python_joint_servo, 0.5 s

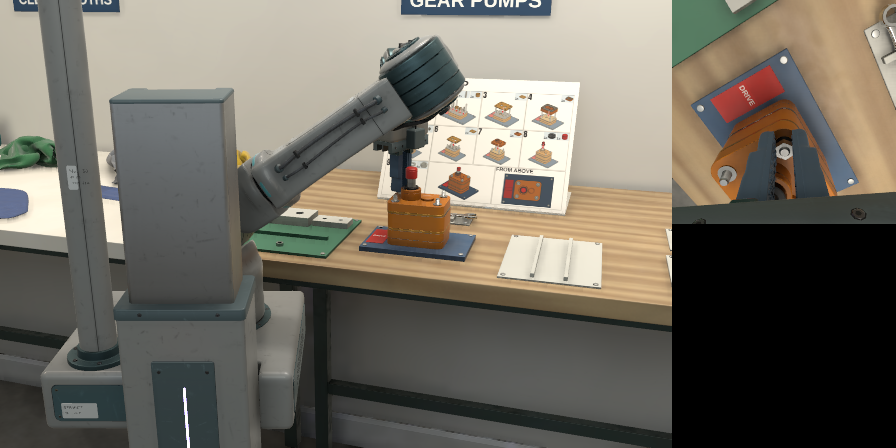R joints -77 -55 -85 110 -56 82 -42, 377 -307 104, 0 0 -100, 74 -67 0, 12. Torso joints 448. Camera -1068 -212 492, 95 2 -31, 2 -100 -1
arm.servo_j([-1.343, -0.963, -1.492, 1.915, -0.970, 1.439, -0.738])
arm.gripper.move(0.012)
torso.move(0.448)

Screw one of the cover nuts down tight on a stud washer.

arm.servo_j([-1.358, -0.752, -1.682, 1.893, -0.789, 1.261, 0.247])
arm.gripper.move(0.000)
torso.move(0.449)
